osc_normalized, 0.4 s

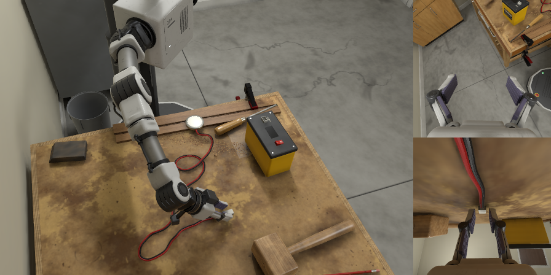R 639 -614 904, 48 49 -73, -71 70 0, 29. L 589 218 1241, 48 -54 -69, -88 -34 -34, 96. Camera 840 -1163 1924, -28 58 -76, 89 46 2

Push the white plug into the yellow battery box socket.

[0.004, 0.000, -0.008, 0.000, 0.000, 0.000, 0.41, -0.003, 0.000, 0.001, 0.000, 0.000, 0.000, -1.00]
